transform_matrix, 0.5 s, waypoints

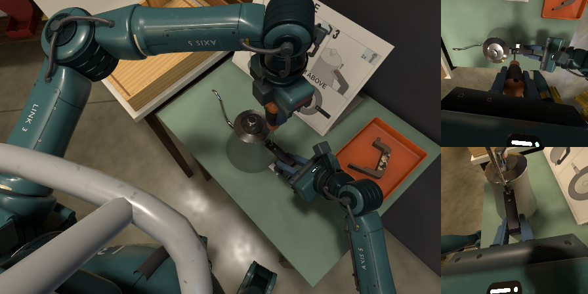R 438 -82 122, 30 73 -61, 92 -38 0, 22. L 454 -32 314, 0 0 -100, -56 -83 0, 31. Base. Camera 181 -96 782, 32 26 -91, 42 -90 -11
right matrix: 0.233 0.924 0.303 0.438 0.562 -0.382 0.733 -0.082 0.794 -0.001 -0.608 0.122; gripper: 0.022
left matrix: 0.827 -0.562 -0.005 0.454 -0.562 -0.827 0.000 -0.032 -0.004 0.003 -1.000 0.314; gripper: 0.031
base: 0.000 0.000 0.000

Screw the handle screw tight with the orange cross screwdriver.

right matrix: 0.233 0.924 0.304 0.438 0.562 -0.383 0.733 -0.082 0.794 0.000 -0.608 0.122; gripper: 0.000
left matrix: 0.834 0.552 0.002 0.455 0.552 -0.834 0.000 -0.036 0.002 0.001 -1.000 0.315; gripper: 0.001
